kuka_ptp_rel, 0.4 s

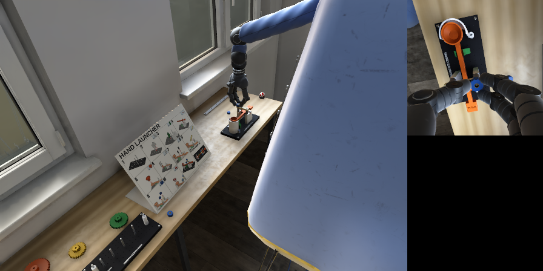R joints 65 70 -88 86 -68 -7 118, 661 -669 896, 0 0 -100, 97 -25 0, 12, tips 0 -18 176, 15 17 178, -15 15 177. Torso joints 911. Base. Camera 8 454 1701, 50 -61 -62, -81 -59 -8

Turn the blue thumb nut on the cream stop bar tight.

PTP_REL {A1 -1.87, A2 -0.25, A3 2.81, A4 -0.18, A5 -1.20, A6 -0.98, A7 38.39}
GRIP(0.0)
